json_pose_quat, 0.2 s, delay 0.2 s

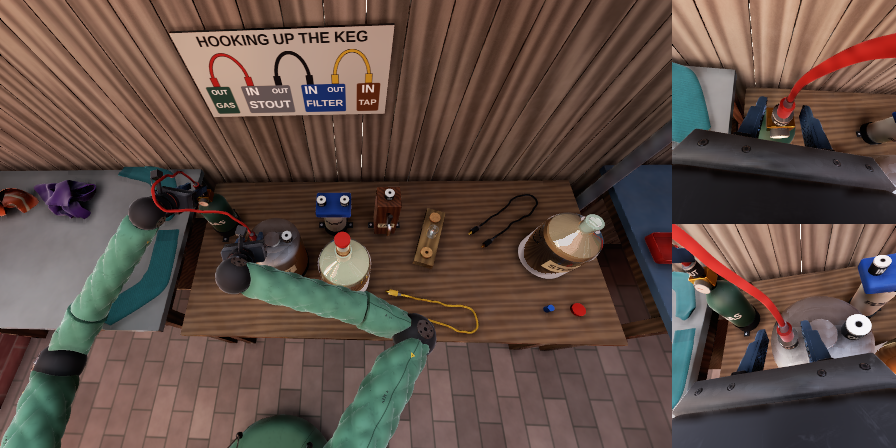R 775 -237 273, 77 -10 -64, -12 -99 0, 46. L 990 -81 290, 71 -36 -61, -44 -90 1, 46. Base. Camera 331 -442 1125, 44 -6 -89, -23 -97 -5
{"right": {"position": [0.775, -0.237, 0.273], "rotation": [0.028, 0.903, -0.055, 0.426], "gripper": 0.046}, "left": {"position": [0.990, -0.081, 0.290], "rotation": [0.105, 0.873, -0.203, 0.432], "gripper": 0.046}, "base": [0.000, 0.000, 0.000]}

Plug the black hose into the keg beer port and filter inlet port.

{"right": {"position": [0.772, -0.239, 0.274], "rotation": [0.027, 0.903, -0.055, 0.426]}, "left": {"position": [0.987, -0.081, 0.292], "rotation": [0.105, 0.873, -0.203, 0.430]}}
